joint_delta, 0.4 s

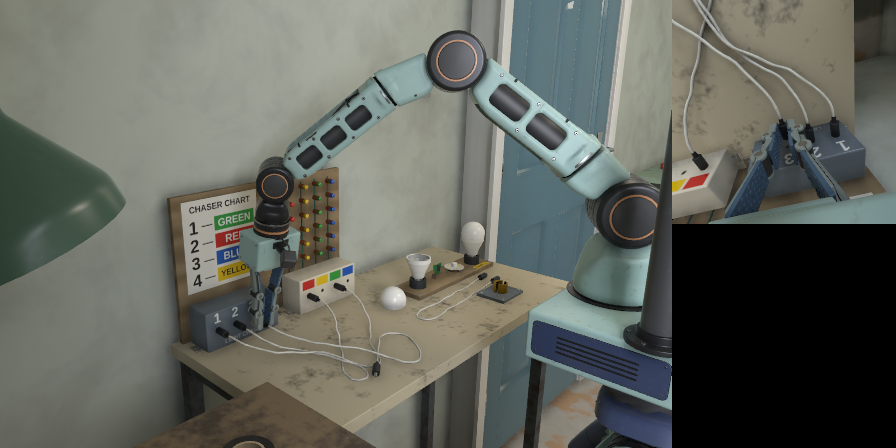R joints -34 45 7 83 -17 44 49, 538 354 55, 20 0 -98, 0 100 0, 12. Torso joints 337. Base. Camera -283 953 523, 69 -67 -27, -70 -72 -1

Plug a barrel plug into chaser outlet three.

R504508499484500512493488
